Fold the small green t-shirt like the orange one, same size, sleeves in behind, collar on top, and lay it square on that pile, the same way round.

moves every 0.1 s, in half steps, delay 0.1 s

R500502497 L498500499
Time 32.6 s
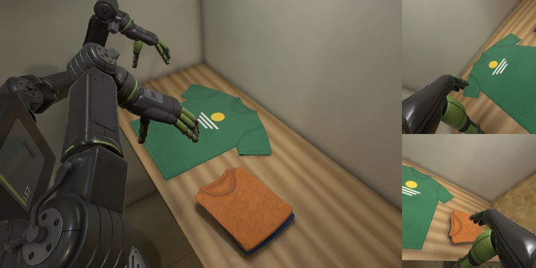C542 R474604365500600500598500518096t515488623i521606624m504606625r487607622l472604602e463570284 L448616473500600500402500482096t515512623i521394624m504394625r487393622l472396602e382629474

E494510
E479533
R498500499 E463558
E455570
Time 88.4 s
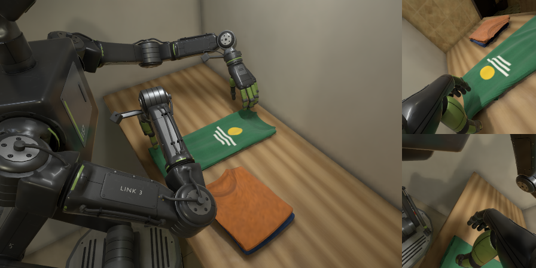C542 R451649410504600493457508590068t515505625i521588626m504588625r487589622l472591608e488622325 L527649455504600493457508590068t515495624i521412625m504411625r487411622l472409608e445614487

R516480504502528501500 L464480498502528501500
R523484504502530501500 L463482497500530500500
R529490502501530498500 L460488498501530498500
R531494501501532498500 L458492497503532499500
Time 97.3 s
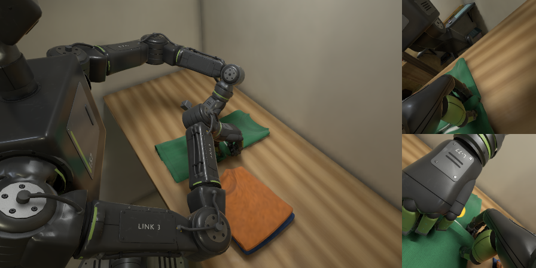C542 R512660406501600501585498553021t515523625i521559626m504560625r487551622l472553610e494628316 L494661429499600499585501553015t515472625i521442626m504440625r487445622l472447610e453602471

Rt500509500i500493500m500495500 Lm500505500r500506499
Rt500509499i500492499m500495500r500498500 Lt500498500i499506500m500505500r500506499
Rt500510499i500492498m500495500 Li499506499m500505500
Rt500505499m500495500 Li500507499m500505500
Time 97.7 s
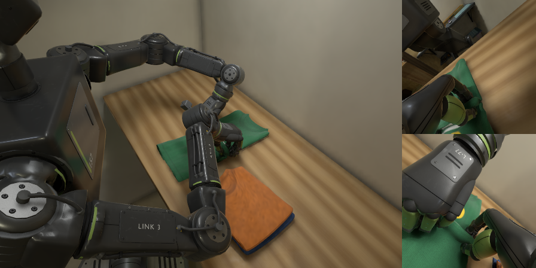C542 R512660406501600501585498553011t515529625i521553627m504556626r487548621l473549610e494628316 L494661429499600499585501553009t515470625i521446626m504445625r487451622l473451610e453602471

Ri500496499m500494500 Lm500506500
Rm500494499 Lm500506499
Rt501511497i499495498m500498498 Lt502482496i499507498m500503498
Rt502523494i498489496m500496497 Lt503470490i498512495m500505496
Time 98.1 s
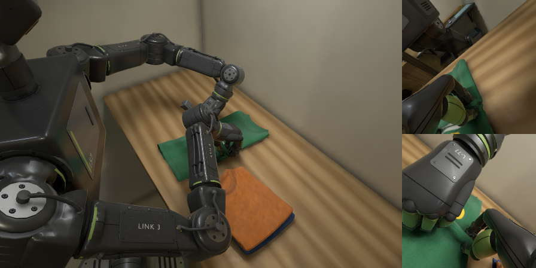C542 R512660406502600501585498553008t515528625i522551626m504551626r487547622l473549610e494627316 L494661429499600499585501553006t514472625i522451625m504451626r487452622l473451610e453602471

Rt503533488i498484493m500493496 Lt504462485i497517492m501508495
Rt504536485i498483492m501492496
hold
Rm501491496
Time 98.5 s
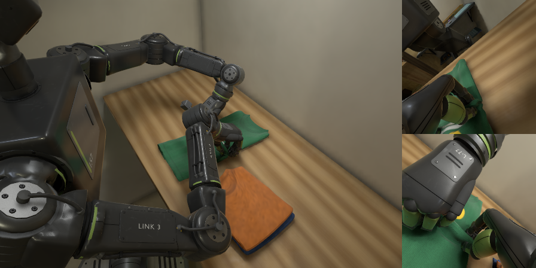C542 R512660406501600501585498553004t514531625i521550626m504552625r487547622l473549610e494628316 L494661429500600499585501553003t515468625i522450625m505449626r487452622l473451610e453602471

Li497518491m500510495
R499508497t504534485i497481491
R499502497m500490495 L498500499502502501500i497519491
R502494497498500503500i497481491 L497490498503502499500
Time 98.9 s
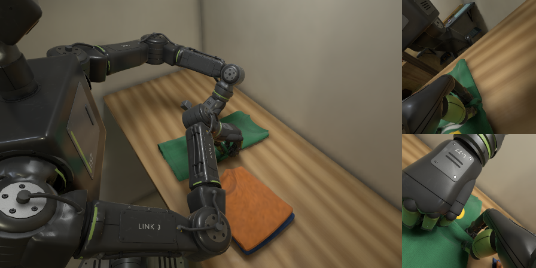C542 R512660406501600501585498553004t515532625i521551626m504552626r487547622l473549610e494628315 L494660429500600499585501553003t515467625i521449626m506449626r487452622l473451610e453602471

R502486497t504534486 L497480498
R501476498 L498472499
R498468499 L499468497
R498464499 L499466497e503480504
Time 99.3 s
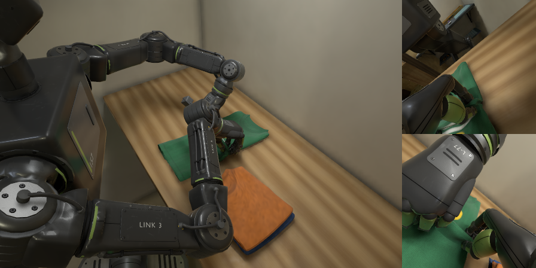C542 R512656406500600500585500553004t515532625i522551626m503551626r487547622l473549610e495626316 L494656429500600500586500552003t515467625i522449626m506449626r487452622l473451610e453601471

R498462499e512478507 L497462498
R498460499i497480491 L498460499500498500500
R499458497 L498458499
R499458497 L498458499
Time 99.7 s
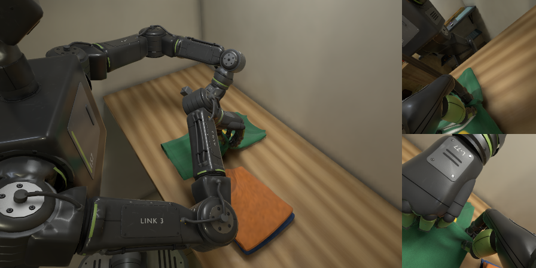C542 R512646406500600500585500553004t515532625i522551626m503551626r487547622l473549610e498621318 L494646429500600500585500553003t515467625i522449626m506449626r487452622l473451610e453596473

R498456499t504535485 L499456497
R498456499 L499456497e503474502
R499456497 L497456498e500464504
R499456497e515464506 L498456499e501466503
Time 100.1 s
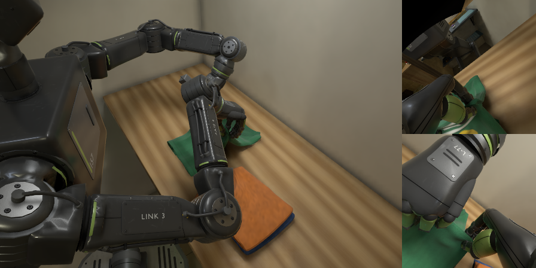C542 R512638406500600500585500553004t515532625i522551626m503551626r487547622l473549610e499618319 L494638429500600500585500552003t515467625i522449626m506449626r487452622l473451610e454593473

R498456499e520452502 L499458497e502468501
R498458499e516458504 L499458497e502466501
R498456499e514458503 L499456497e500470500
R497458498e515450502 L497458498e500478500
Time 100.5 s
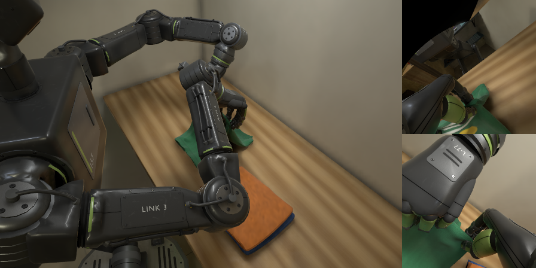C542 R512629406500600500585500553004t515532625i522551626m503551626r487547622l473549610e502610320 L494628429500600500585500552003t515467625i522449626m506449626r487452622l473451610e454585473

R499460497e515448497 L497460498e501476503
R499462497e514448496 L499462497e503468499
R498466499e509456496 L499468497e499472497
R498470499e506466497 L498472499
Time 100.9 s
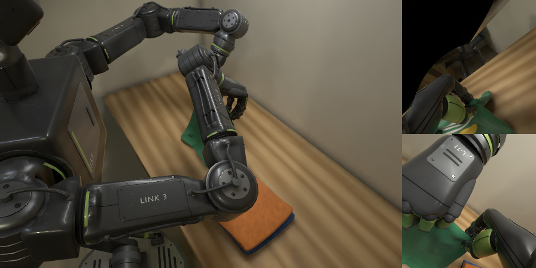C542 R512620406500600500585500553004t515532625i522551626m503551626r487547622l473549610e505599320 L494620429500600500585500552003t515467625i522449626m506449626r487452622l473451610e454579473

R497476498e504468500 L497476498
R499482497e505472496 L499480497
R499490497e503486495 L499490497
Re501494498
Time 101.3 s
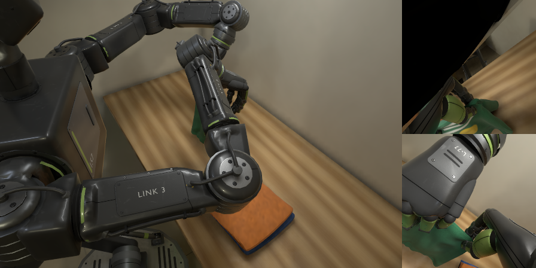C542 R512615406500600500585500552004t515532625i522551626m503551626r487547622l473549610e507591320 L494615429500600500585500552003t515467625i522449626m506449626r487452622l473451610e454576473

hold
hold
L497500498
hold
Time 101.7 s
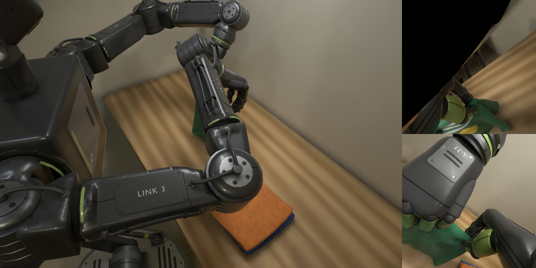C542 R512615406500600500585500552004t515532625i522551626m503551626r487547622l473549610e507591320 L494615429500600500585500552003t515467625i522449626m506449626r487452622l473451610e454576473

hold
hold
hold
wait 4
R500486500500496500500 L497486496500496500500
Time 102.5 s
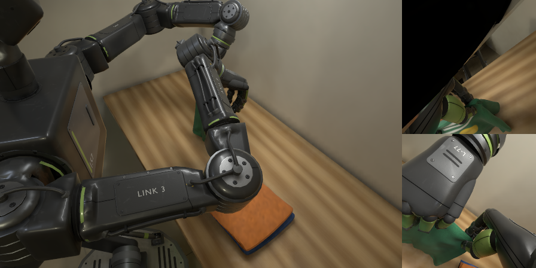C542 R512615406500600500585500552004t515532625i522551626m503551626r487547622l473549610e507591320 L494615429500600500585500552003t515467625i522449626m506449626r487452622l473451610e454576473

R502472501501490498500 L494474494500490500500
R503468502501486498500 L492468493501486498500
R503470502500484500500 L492470493501484498500
R505472503500484500500 L491472491498484499500
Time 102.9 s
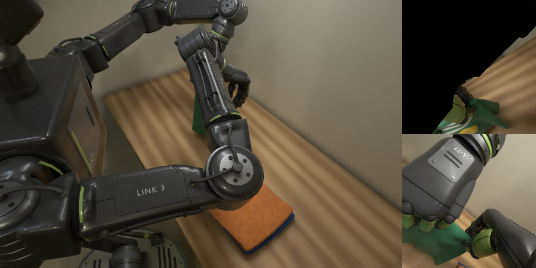C542 R513611406501600500582500558004t515532625i522551626m503551626r487547622l473549610e507589320 L493611428500600500582500557003t515467625i522449626m506449626r487452622l473451610e453574473

R506474501503482499500 L491476488498482499500
R503476499503480499500 L490476485500480500500
R504478497500480500500 L489478482500478500500
R503480495500478500500 L489480478500478500500
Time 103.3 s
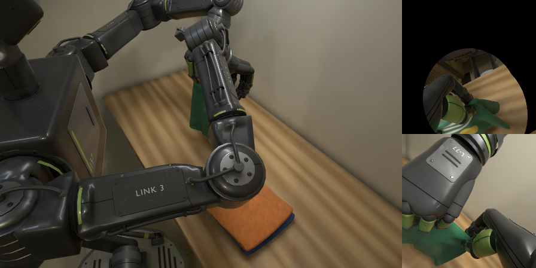C542 R514604407500600500572499570003t516533625i521551626m503551626r487547622l473549610e507586318 L492604426500600500572500569003t514467625i522449626m506449626r487452622l473451610e450572475

R503484495500478500500 L489482475500478500500
R502486492501476498500 L488484473500476500500e484490507
R500486491501476498500 L489488471498474499500e482488508
R499488490500474500500 L488490468498474499500
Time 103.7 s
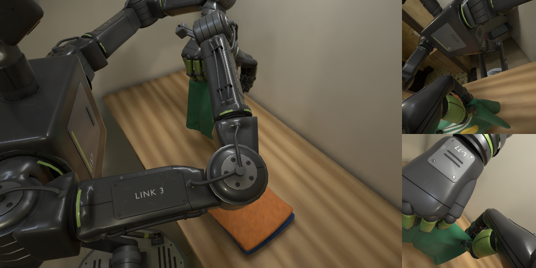C542 R515601406501600500559499581003t516533625i521551626m503551625r487547622l473549610e508585316 L489601421500600500559500581003t514467625i522450626m506449626r487452622l473451610e447570476

R500490491500474500500 L487490465500474500500
R500492488500474500500 L488492464500472500500
R498494487500472500500 L489494462498472499500
R496496486500472500500 L488496459498472499500
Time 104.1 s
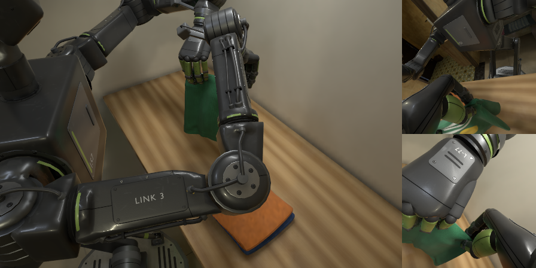C542 R515599405500600500544500590003t517533625i521551626m503551625r487547622l473549610e508586314 L488599414500600500544500590003t513467625i522450626m506449626r487452622l473451609e445569477

R496498486500472500500 L488496459500472500500
R496500486500472500500 L489498457500472500500
R494500485502470501500 L489500457498472499500
R492500486500470500500 L492500457498470499500e490484501
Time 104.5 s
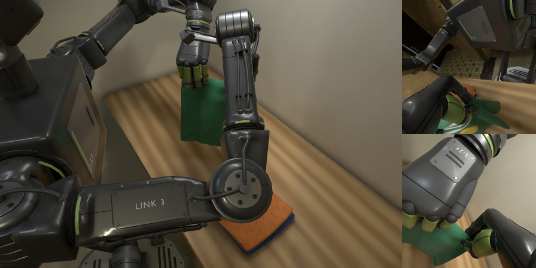C542 R515598402500600500524500597003t518533625i521551626m503550625r487547622l473549610e509587312 L486598406499600500524500597003t512467625i522450626m506449626r487452622l473451609e444568477

R492502486501472498500 L492500457499470497500
R492500486501472498500 L492500457501472498500
R490500485500472500500 L492500457500472500500
R490500485500472500500 L495500456498472499500
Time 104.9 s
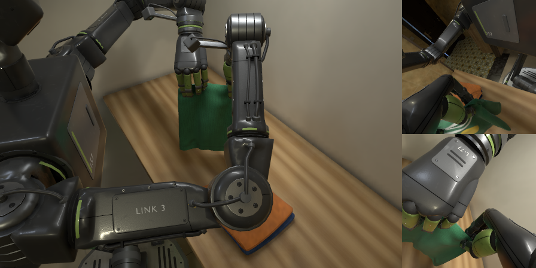C542 R513598400501600500502500600003t518533625i521551626m503550625r487547622l473549610e509589310 L484598397500600500503500600003t512467625i522450626m506449626r487452622l473451609e443565477

R490502485500472500500 L497500457498472499500
R490502485500472500500 L496500459498472499500
R487502486500474500500 L495500460498472499500
R487500486500474500500 L496502461500474500500
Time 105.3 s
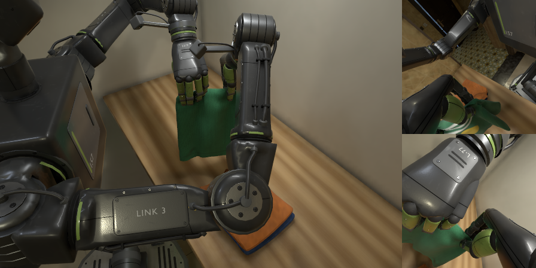C542 R512598397500600500479500598002t519533625i521551626m503550625r487547622l473549610e509591310 L484598387500600500479500598003t512467625i522450626m506449626r487452622l473451609e445560475

R487500486500474500500 L498500462501476498500e510466483
R489502487500476500500 L499500465501476498500
R488502489500478500500 L498500467498476499500
R487500490498478499500 L499502469498476499500
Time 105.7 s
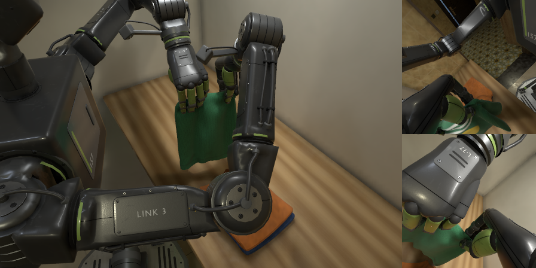C542 R509598394500600501461499592002t519533625i521551626m503549625r487547622l473549610e508591311 L484598379500600500461499592003t511467625i522450626m506449626r487451622l473451609e447553470

R487500490498478499500 L500500472500478500500
R489500491500480500500e501492503 L500500475500480500500
R490500494502480501500e502486497 L501500478498482499500
R490500494500482500500e501488498 L502500480499482497500
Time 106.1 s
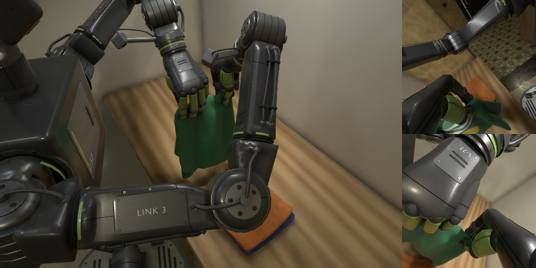C542 R507598392500600500449500586002t520533625i521551626m503549625r487547622l473549610e508591311 L484598374500600500449500586003t511467625i521450626m506449626r487451622l473451609e449549467

R490502497500484500500e501490503 L501500482501484498500
R492500498500486500500 L501500487500486500500e501476482
R494500499500488500500 L500500491500488500500
L500500496
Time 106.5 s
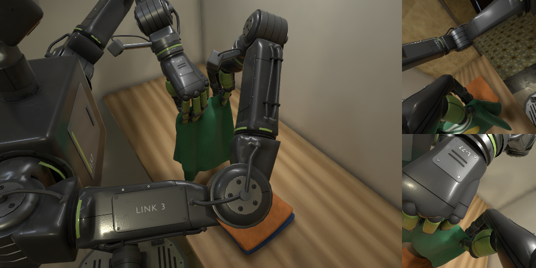C542 R506598392500600500438500578002t520533625i521551626m503549625r487547622l473549610e508588312 L485598371500600500438500578003t511467625i521450626m506449626r487451622l473451609e450543463

hold
R498502499 Lr501502499
hold
hold
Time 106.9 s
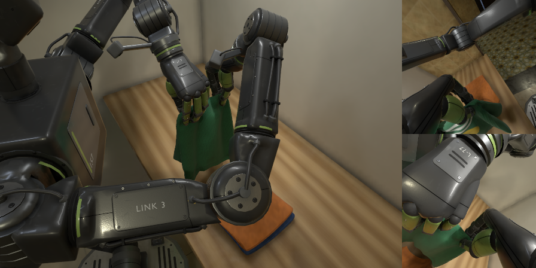C542 R505598392500600500436500577002t520533625i521551626m503549625r487547622l473549610e508588312 L485598370500600500437500577002t510467625i521450625m506448626r487451622l473451609e450543462

hold
hold
hold
hold
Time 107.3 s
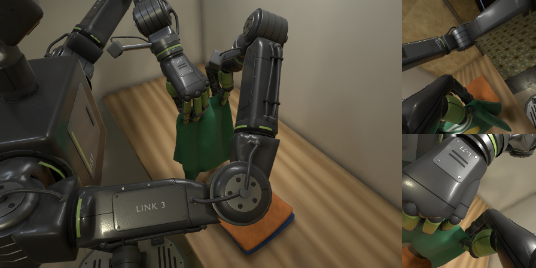C542 R505598392500600500436500577002t520533625i521551626m503549625r487547622l473549610e508588312 L485598370500600500437500577002t510467625i521450625m506448626r487451622l473451609e450543462

hold
hold
hold
hold
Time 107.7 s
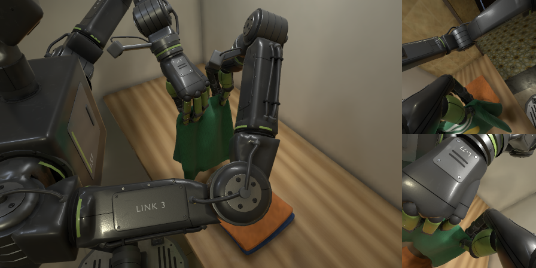C542 R505598392500600500436500577002t520533625i521551626m503549625r487547622l473549610e508588312 L485598370500600500437500577002t510467625i521450625m506448626r487451622l473451609e450543462

hold
R497506496 L497508496
R497512496 L498514495
R498520495 L499520493
R501526494 L501526494
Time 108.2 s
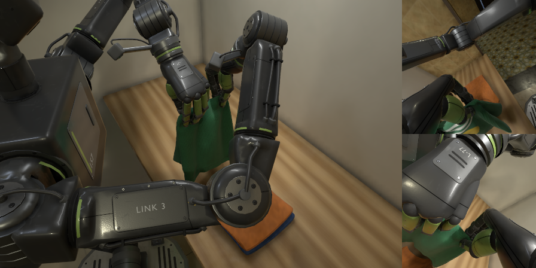C542 R505599391500600500437500577002t520533625i521551626m503549625r487547622l473549610e508589312 L485599370500600500437500577002t510467625i521450625m506448626r487451622l473451609e451543462

R502530492 L502530492
R505528491 L505528491
R507524488 L506526490
R508522486 L507522488
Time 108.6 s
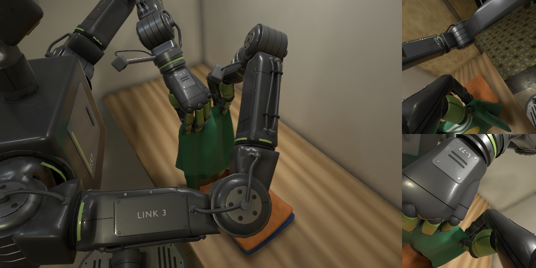C542 R506605390500600500436500577002t520533625i521551626m503549625r487547622l473549610e508593310 L486605369500600500437500577002t510467625i521450625m506448626r487451622l473451609e454545461

R510518483 L512518484
R513514480 L514514478e521494475
R516510475 L517510473
R520508472 L520506472
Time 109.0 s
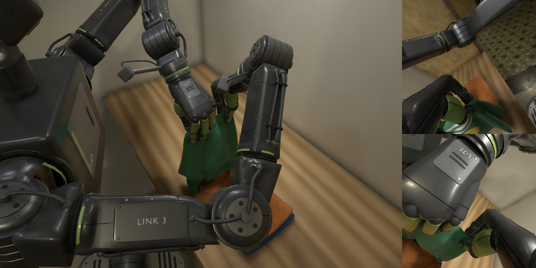C542 R509609387500600500436500577002t520533625i521551626m503549625r487547622l473549610e508596306 L489609365500600500437500577002t510467625i521450625m506448626r487451622l473451609e458545457

R522508469 L521508471
R522508469 L522508469
R522512469 L522512469
R522516469 L522516469
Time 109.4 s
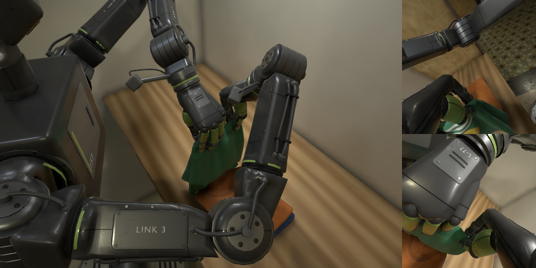C542 R514610381500600500436500577002t520533625i521551626m503549625r487547622l473549610e508597302 L494611359500600500437500577002t510467625i521450625m506448626r487451622l473451609e464545451

R522520469498500499500 L522520469
R522524469 L524522470e524504465
R522526469500500500500 L523526472502498501500
R522528469503500502500 L521528471
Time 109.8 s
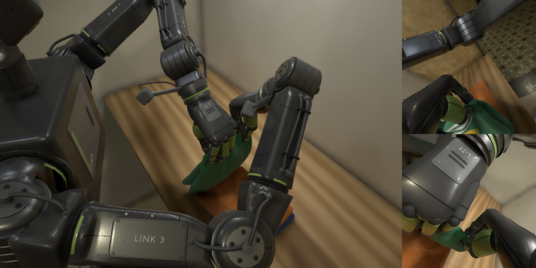C542 R519614374500600500436500577002t520533625i521551626m503549625r487547622l473549610e508599297 L499614353500600500437500577002t510467625i521450625m506448626r487451622l473451609e469546444

R519528470 L521530471503500502500
R518530471503500502500 L520530472503500502500
R518530476503500502500 L516530475503500502500
R517528478503500502500 L514528478503500502500
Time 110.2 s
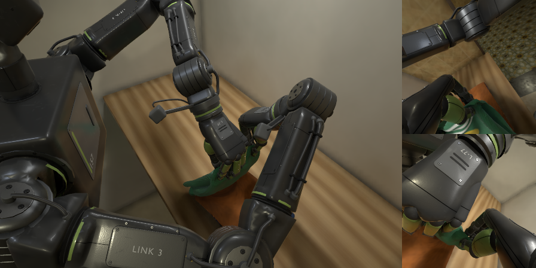C542 R524620368498600502436497577002t520533625i521551626m503549625r487547622l473549610e507603292 L504621347497600503436496577002t510467625i521450625m506448626r487451622l473451609e475549436

R513524482503500502500 L513524482503500502500
R508520486503500504500 L510520487503500502500
R504510493 L504512493
R499504497
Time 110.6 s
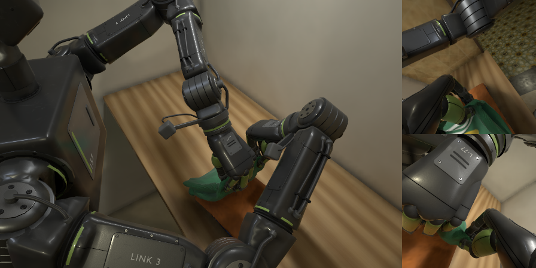C542 R528626364496600505437493577002t520533625i521551626m503549625r487547622l473549610e506606289 L507626342495600505437493577002t510467625i521450625m506448626r487451622l473451609e479553430

Re500496496
hold
hold
hold
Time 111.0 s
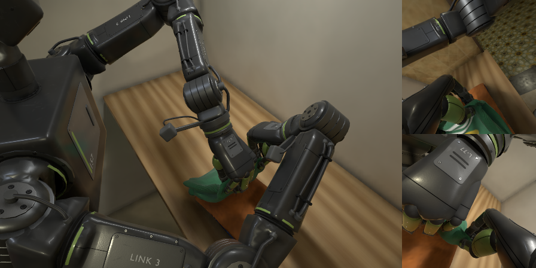C542 R528626364496600505437493577002t520533625i521551626m503549625r487547622l473549610e506606289 L507626342495600505437493577002t510467625i521450625m506448626r487451622l473451609e479553430

hold
L499500502
R498500503
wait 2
R498500499
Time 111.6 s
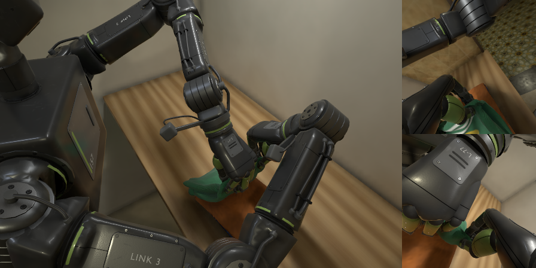C542 R528626364496600505437493577002t520533625i521551626m503549625r487547622l473549610e506605289 L508626343495600505437493577002t510467625i521450625m506448626r487451622l473451609e479553430

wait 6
R504510493502500501500 L503512495502500501500
R509520484503500502500 L510522487503500502500
R514530478507500504500 L514530478505500503500
R517534478509498505500 L518534476507500504500e516516459
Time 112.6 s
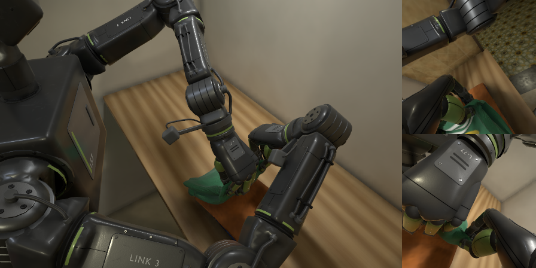C542 R530629362495600507437491577002t520533625i521551626m503549625r487547622l473549610e505608287 L509629341494600507437491577002t510467625i521450625m506448626r487451622l473451609e481555426

R518538476506498506500 L518538476508500507500e516518456
R517538473506500506500 L518538476506500506500
R517538473506500506500 L519538474507500504500
R519536474507500504500 L517536473507500504500e517542461
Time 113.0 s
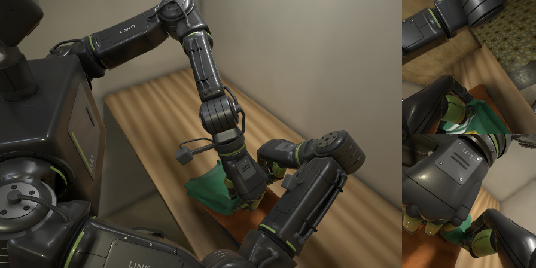C542 R533635358490599512437485576002t520533625i521552626m503549625r487547622l473549610e504610286 L513636336490599512437485576002t510467625i521451625m506449626r487451622l473451609e484559419

R518532476505500503500 L516534475505500503500e517552470
R517528478503500502500 L516530479503500502500e513556480
R513524480503500504500 L515524481503500502500e511552476
R513520482503500504500 L513520482503498502500e507546479
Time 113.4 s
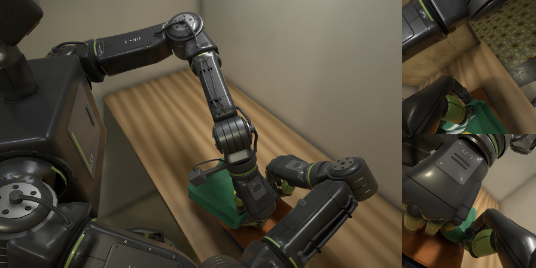C542 R538642352487598516437480575002t520534625i521552626m503549625r487547622l473549610e503612285 L517643331487598516438479576002t510467625i521451625m506449626r487451622l473451609e487569412

R511516485503500502500 L511516485503498502500e506538478
R509512489503500502500 L509512489503500502500e503528483
R504506493 L504506493
L499502497
